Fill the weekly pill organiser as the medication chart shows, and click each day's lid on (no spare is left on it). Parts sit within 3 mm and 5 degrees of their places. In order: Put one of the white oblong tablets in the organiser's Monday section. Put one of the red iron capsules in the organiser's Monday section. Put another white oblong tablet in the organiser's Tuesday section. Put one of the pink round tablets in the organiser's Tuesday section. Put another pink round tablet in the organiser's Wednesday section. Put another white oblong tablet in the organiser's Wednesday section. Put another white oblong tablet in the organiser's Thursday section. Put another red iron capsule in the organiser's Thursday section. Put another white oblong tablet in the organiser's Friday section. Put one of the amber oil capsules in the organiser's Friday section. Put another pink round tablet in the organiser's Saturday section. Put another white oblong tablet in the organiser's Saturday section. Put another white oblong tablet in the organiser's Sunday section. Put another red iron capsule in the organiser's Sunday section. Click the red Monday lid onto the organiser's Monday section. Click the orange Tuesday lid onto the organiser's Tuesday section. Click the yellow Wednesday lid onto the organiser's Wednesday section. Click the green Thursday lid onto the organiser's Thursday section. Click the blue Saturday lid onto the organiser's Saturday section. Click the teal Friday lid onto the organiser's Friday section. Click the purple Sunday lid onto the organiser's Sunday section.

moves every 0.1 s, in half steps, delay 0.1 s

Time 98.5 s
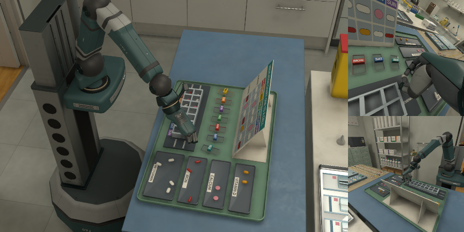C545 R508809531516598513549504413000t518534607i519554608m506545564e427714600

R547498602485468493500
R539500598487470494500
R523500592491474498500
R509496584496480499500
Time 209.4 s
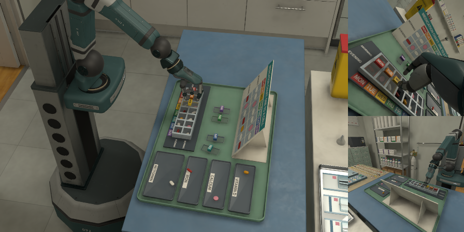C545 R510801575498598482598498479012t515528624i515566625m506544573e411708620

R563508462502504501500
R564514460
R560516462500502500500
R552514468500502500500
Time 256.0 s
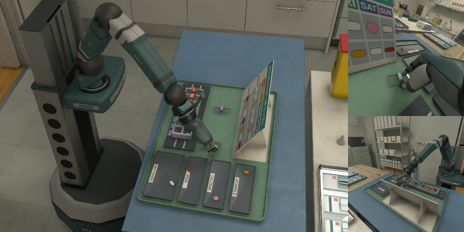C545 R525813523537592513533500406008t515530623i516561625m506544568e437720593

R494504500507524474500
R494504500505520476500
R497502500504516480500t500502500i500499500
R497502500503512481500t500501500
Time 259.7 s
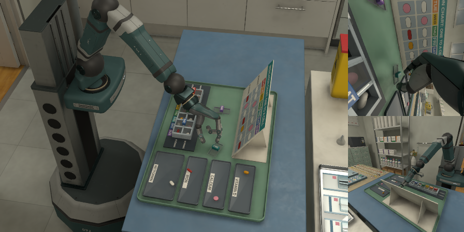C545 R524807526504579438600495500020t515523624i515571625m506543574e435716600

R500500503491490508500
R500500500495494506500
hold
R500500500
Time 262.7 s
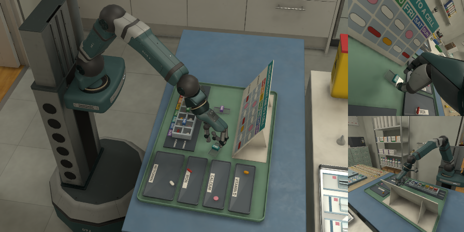C545 R528806522494599490585500447020t515523624i515571625m506543574e441722593

R507520504499496502500
R507526504499496502500
R504524501
R503520500
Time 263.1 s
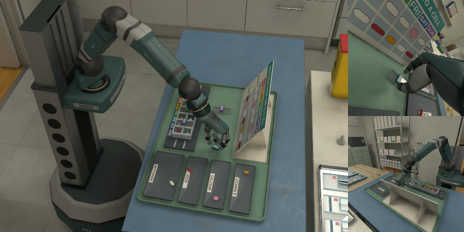C545 R529811523493599489586500449020t515523624i515571625m506543574e443723592

R503516500
R500508500
hold
hold
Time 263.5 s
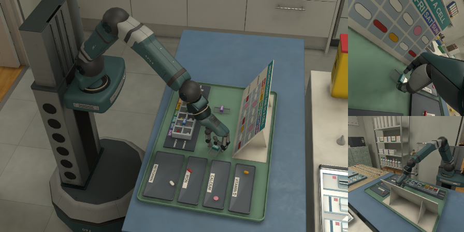C545 R529813523493599489586500449020t515523624i515571625m506543574e444724591

hold
Rt500505500i500496500
hold
Ri500496500
Rt500504500i500496500
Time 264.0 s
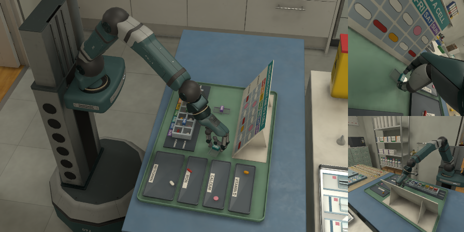C545 R529813522493599489586500449015t515526624i515568625m506543574e444724591

Rt500504500i500496500
Rt500504500i500495500
Rt500502499i500497499
Rt501506498i501494498m500500497
Rt501507498i501493498
R500500500504508495500t501508498i501493498m500500497
R498500499509516492500t500508498m500500497
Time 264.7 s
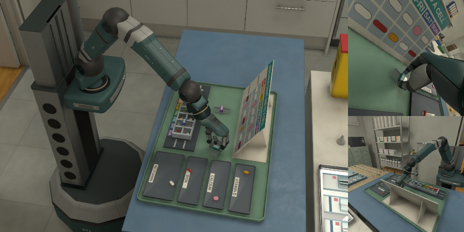C545 R529813522493599489586500449011t515529624i516566625m506543572e444724591

R498500496514524491500m500500497
R498502496516528488500m500500497
R497502497519534485500
R494500498519538482500m500500497
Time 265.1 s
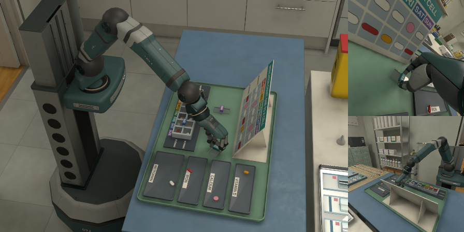C545 R529813522500600499577500436011t515529624i516566625m506543569e443724591

R494500498518540479500
R494502498518540476500
R494502498518540473500t502507499m500500497
R493502496516540472500
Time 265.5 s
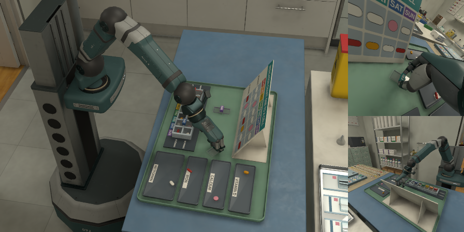C545 R529813522516598511556500417010t514529624i516566625m506543566e442723591

R493502499513536469500
R493504502511534469500m500501499
R493504502509530471500
R494504500508526473500
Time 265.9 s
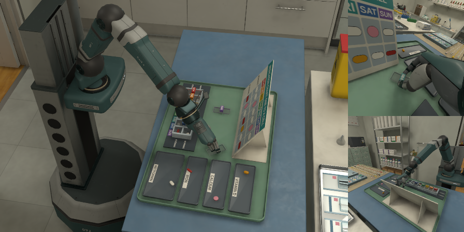C545 R528813522543589513529500404011t515529624i516566625m506544563e439721593

R494504500507520474500
R496504502504518477500
R497502500504514480500
R497502500502510483500
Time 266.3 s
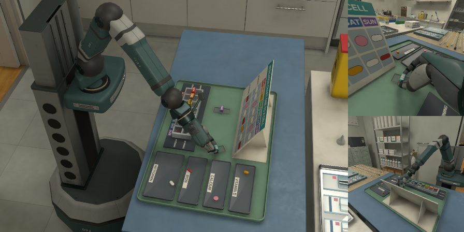C545 R528813522559580509516500401011t515529624i516566625m506544563e438720593

R497502500501506490500
R500502500
hold
hold
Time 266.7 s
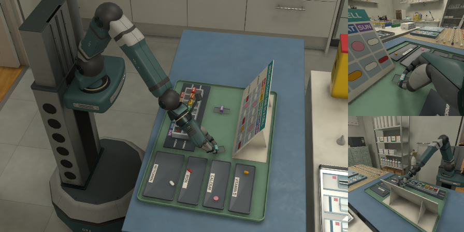C545 R528813522566575507510500401011t515529624i516566625m506544563e438720593

Rt501505499i501494499
Rt500502500i500498500
R500500500t500499500i500501500
Rt500497500i500503500
Rt500496500i500504500
hold
Rt500496500i500501500m500499503
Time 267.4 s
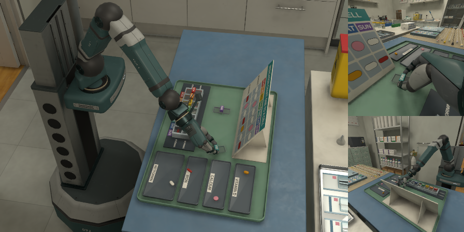C545 R528814522565575507511500401015t515526625i516569625m506544563e438720593

Rm500500506
Rm500498507
Ri500501500m500500506
R500496500m500500505
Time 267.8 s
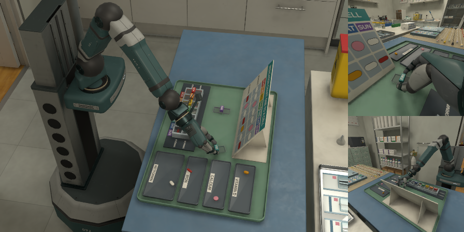C545 R528814522565575507511500401019t515523625i515570625m506544568e438720593

R500484500497496503500m500500502
R502474501493492505500m500500502
R502476501488488511500m500500502
R502486501483482517500
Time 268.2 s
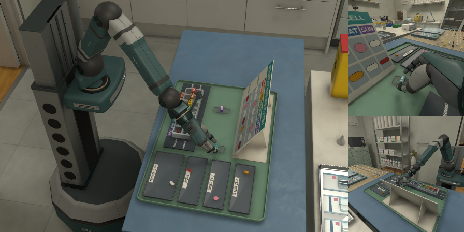C545 R528811522564577507513498401019t515523625i515571625m506543573e437719594

R503492503479476521500
R503496505475472523500
R503496505472470526500
R503496505471468528500
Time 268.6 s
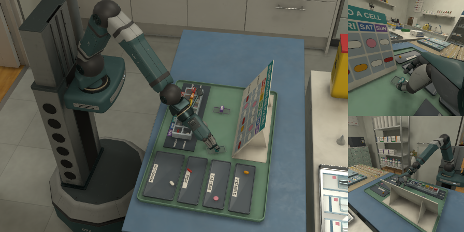C545 R528809523549587503533484407020t515523625i515571625m506543574e436719595

R505496507469466529500
R505496507468466528500
R505496507468464528500
R503496508468466528500
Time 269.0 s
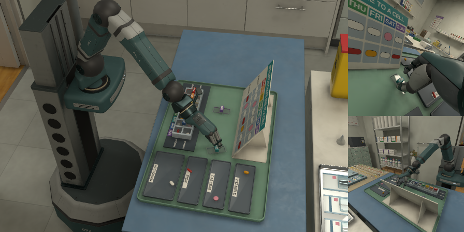C545 R528808523531595492559474424020t515523625i515571625m506543574e436718596

R503498508469466526500
R503498508469466526500
R503498508468464528500
R503498508468464528500
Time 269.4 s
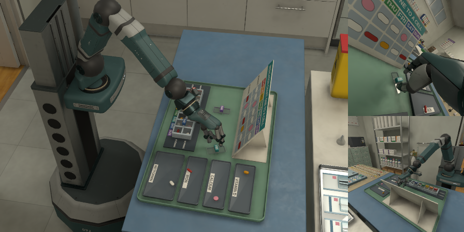C545 R528808524517596478579473444020t515523625i515571625m506543574e437718597

R502498507469466526500
R501500508471466525500
R501500508472468523500
R502500507473470522500
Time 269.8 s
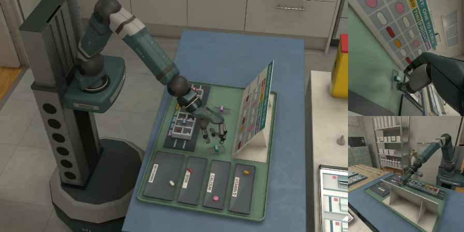C545 R528807525506590457595482476020t515523625i515571625m506543574e437718598

R500500506476474519500
R499500504480478517500
R499500504483480514500
R500502503484482512500
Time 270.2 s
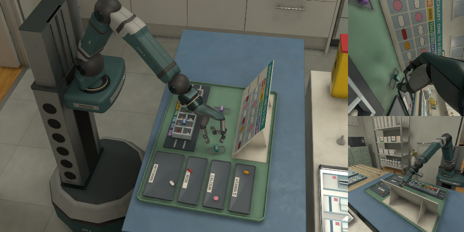C545 R528807526504582443600493496020t515523625i515571625m506543574e437718599

R500502503488486511500
R500500503491490508500
hold
R499500502499498502500
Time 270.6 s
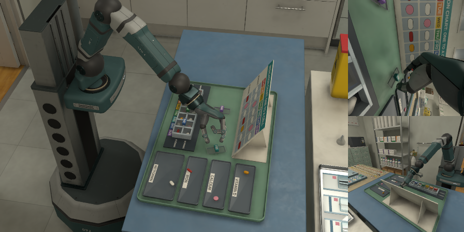C545 R528807526504577437600499505020t515523625i515571625m506543574e437718599

R500500500
hold
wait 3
R507508492t500506500i500495500
R512516484500502500500
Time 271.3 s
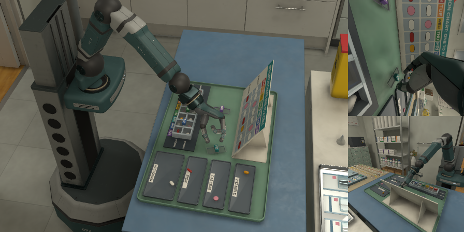C545 R528808526504577436600500506019t515523625i516571625m506543574e438718599

R513522482t500505500
R509522487t500503499i500497499
R505518491t500504499i500496499m500500497
R503516497t500502500i500498500m500501500
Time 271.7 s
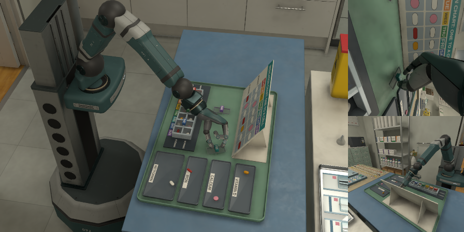C545 R530812523503577436600500505011t515529624i516566625m507543574e440720596

Rt500502500i500498500m500500498
Rm500500498
R500500500t500498500i500501500m500500501
hold
Rt500504500i500498500
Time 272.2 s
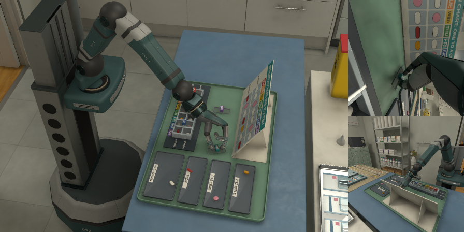C545 R530813522503577436600500505008t515531624i516564625m507543572e442721596

Rt500504500
Ri500497500
Rt500504500i500497500
hold
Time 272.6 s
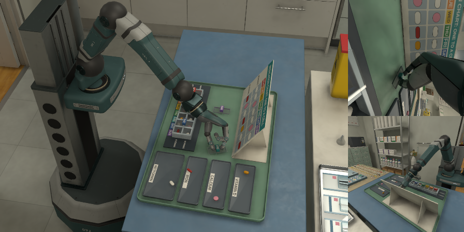C545 R530813522503577436600500505005t515533624i516562625m507544574e442721596

Rt500504500i500497500
Rt500500499i499500500
Rt500503499i500497499m500500498
Rm500500497
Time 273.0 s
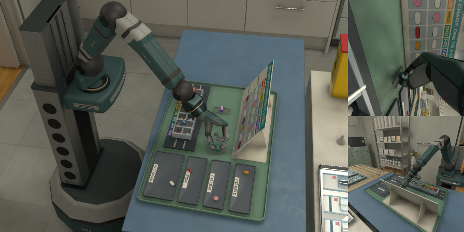C545 R530813522503577436600500505002t515535624i516561625m507544574e442721596

R500494500t500504499
R500488500m500500497
R500482500m500500497
R500480500
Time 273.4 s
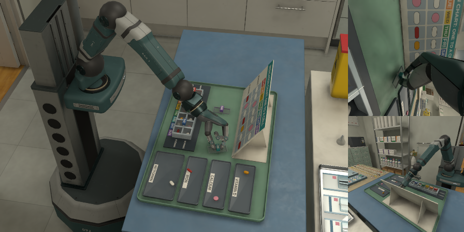C545 R530812522503577436600500505002t515535624i516560625m507544571e441721596

R500474500i500497499
R500474500
R500482500
hold
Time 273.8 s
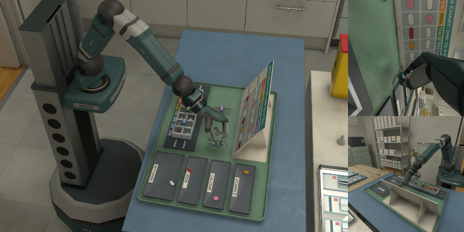C545 R530807523503577436600500505002t515536624i516560625m507544569e439719597

hold
hold
R488494514506502502500
R474486530513506506500
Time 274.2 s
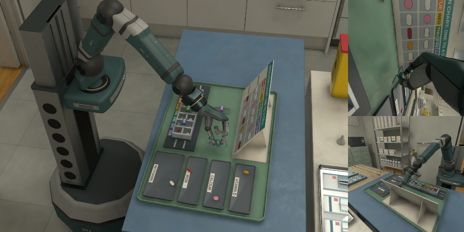C545 R529806523503578437600501505002t515536624i516560625m507544569e438719598

R462480544519508506500
R457478553522510506500
R449478562526514507500
R444476568527518505500
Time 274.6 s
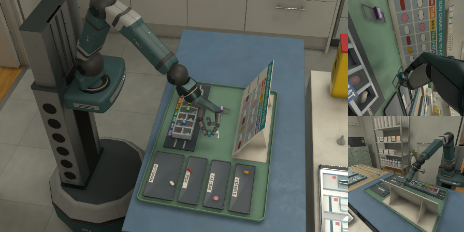C545 R522802533496585448600504499002t515536624i516560625m507544569e433715603

R444478568526520501500
R446482565524522497500
R452488559521524494500
R457492553519522493500
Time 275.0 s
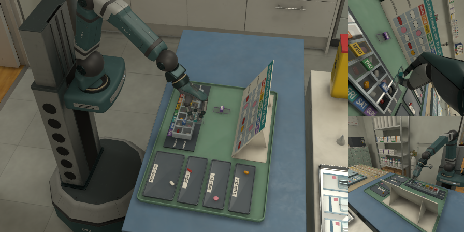C545 R510799548491593465599504486002t515536624i516560625m507544569e421710612

R466500542515518492500
R474506533511514494500
R483514520508510497500
R492518509
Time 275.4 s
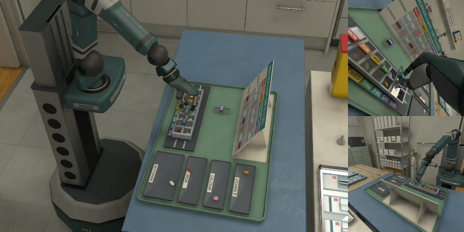C545 R503799556492597475596501474002t515536624i516560625m507544569e413709618

R499514502
R500506500
hold
hold
hold
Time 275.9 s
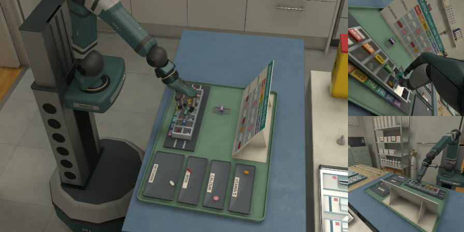C545 R502801557492597477596501473002t515536624i516560625m507544569e413709618

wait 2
R500506500497498497500
R499510502495498496500
R499514502495498496500
R502516501
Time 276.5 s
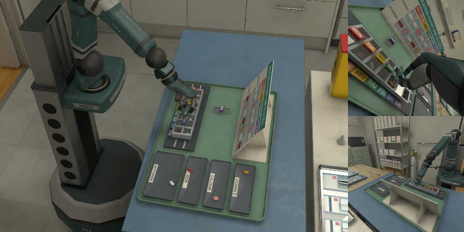C545 R502803557494596474597498474002t515536624i516560625m507544569e413709618

R502516504498498499500
R502510507
R501508508500498500500
R502510507
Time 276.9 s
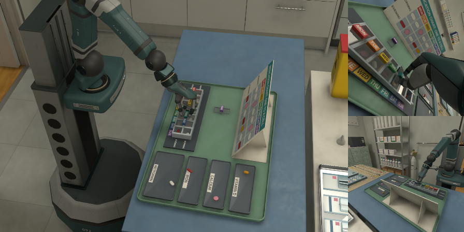C545 R503806558495596473597498475002t515536624i516560625m507544569e413709618

hold
R500506503
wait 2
R499512502
R499518502
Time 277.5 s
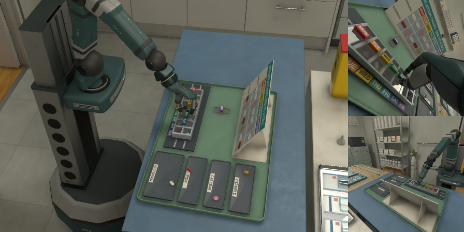C545 R503806559496596473597498475001t514536624i516560625m507544569e414709617

R500524503
R502528501t502502500
R502532501
R502534501
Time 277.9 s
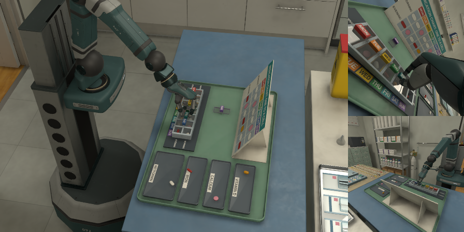C545 R503807558496596473597497475001t514536623i516561625m507544569e414709617

hold
hold
R500526503
R500518503
R502510501
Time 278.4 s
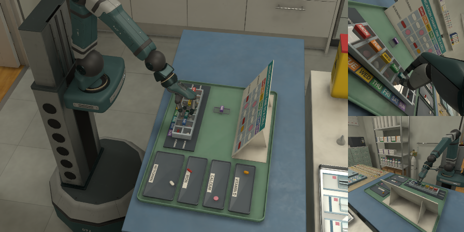C545 R503806558496596473597497475001t514536623i515561625m507544569e414709617

R502504501
R500500503
R500498503
hold
R502498501
